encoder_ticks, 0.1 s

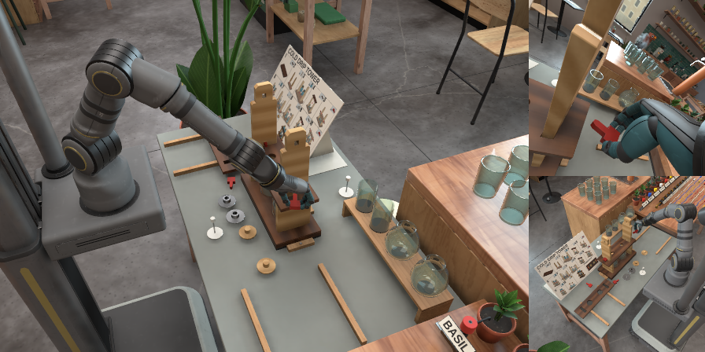R joints 49 24 20 115 38 8 -43, 488 -193 214, 7 14 -99, 92 -40 0, 21, tips 13 23 104, 18 56 105, 3 56 105. Torso joints 577. Base. Camera 169 -904 1011, 24 70 -67, 94 -34 -3
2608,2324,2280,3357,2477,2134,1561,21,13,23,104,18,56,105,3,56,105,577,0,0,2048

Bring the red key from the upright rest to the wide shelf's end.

2640,2359,2330,3297,2440,2222,1485,6,15,44,97,17,41,101,4,49,103,577,0,0,2048
